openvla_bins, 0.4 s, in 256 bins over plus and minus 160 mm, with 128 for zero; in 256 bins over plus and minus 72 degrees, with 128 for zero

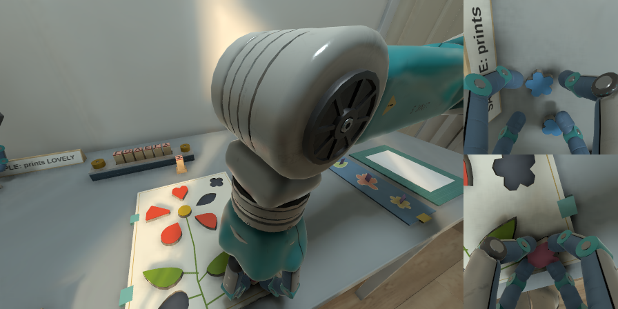R 29 146 217, -1 83 56, 72 39 -57, 19, tips 0 -15 123, 17 0 123, 0 17 123, -18 0 123. L -508 43 333, 1 83 56, 94 19 -29, 48, tips 0 31 123, 31 0 123, 0 -31 123, -30 0 123. Base. Head -10 33. Camera 259, 0 -84 -55

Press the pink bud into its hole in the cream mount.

128 127 128 128 128 128 56 128 120 129 139 128 130 128 138 130 117 128 130 128 128 128 128 128 128 98 128 128 128 128 128 128 128 128 128 128 128 128 128 128 128 128 128
